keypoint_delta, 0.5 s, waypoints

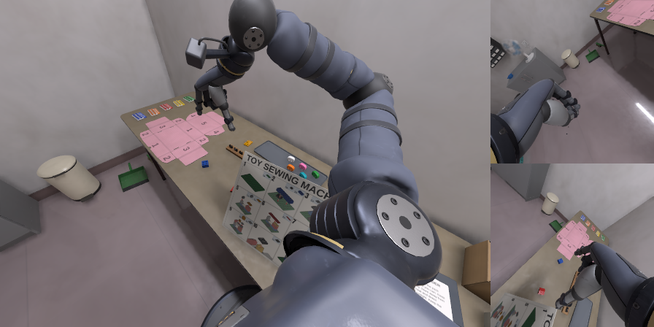R -80 224 380, 0 100 0, -78 0 63, 72, tips 15 -13 123, 15 106 124, 6 43 75, -10 40 66, -22 39 59. L -499 282 -63, 0 100 0, 67 0 -74, 0, tips 15 -41 124, 23 -50 125, 6 -49 125, -10 -41 60, -22 -40 55. Base. Head -42 46. Camera 603, 0 72 70, 100 0 0

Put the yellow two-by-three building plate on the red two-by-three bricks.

R501499499495501503502501497t500501500i500500500m500500500r500500500l500501499 L500500499501500500501500500t500497499i500502499m500501499r500500499l501500499 B541500509
